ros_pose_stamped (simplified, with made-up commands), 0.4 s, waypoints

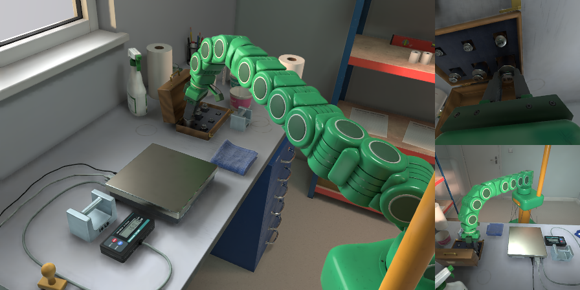R 776 502 68, 13 23 -96, -87 49 0, 28. Camera -461 562 783, 82 -11 -57, -10 -99 6
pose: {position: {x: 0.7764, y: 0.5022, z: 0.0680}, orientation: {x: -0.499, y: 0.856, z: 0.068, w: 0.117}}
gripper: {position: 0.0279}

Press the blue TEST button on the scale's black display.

pose: {position: {x: 0.7764, y: 0.5023, z: 0.0686}, orientation: {x: -0.499, y: 0.856, z: 0.069, w: 0.117}}
gripper: {position: 0.0499}
